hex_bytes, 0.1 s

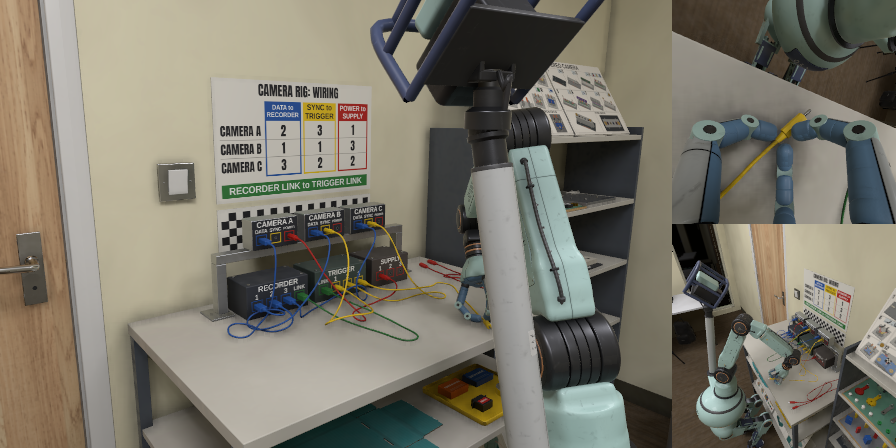R 338 439 1077, 0 83 -55, -87 -27 -42, 18, tips 0 -17 132, 15 9 133, -14 9 132. Base. Camera 1296, 0 20 98, 100 0 0

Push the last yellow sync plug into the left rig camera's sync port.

800800800800800800F08800800800800800800800800800800800800
